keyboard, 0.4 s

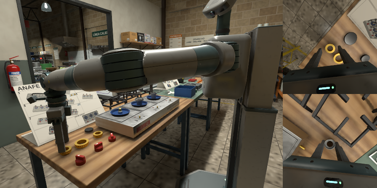R 83 336 1368, 0 100 0, 5 0 100, 45. L -326 332 559, 0 100 0, -28 0 96, 70. Base. Camera 375, -1 23 97, 100 3 0

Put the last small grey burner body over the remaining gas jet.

R> a5 r71 s13 x10
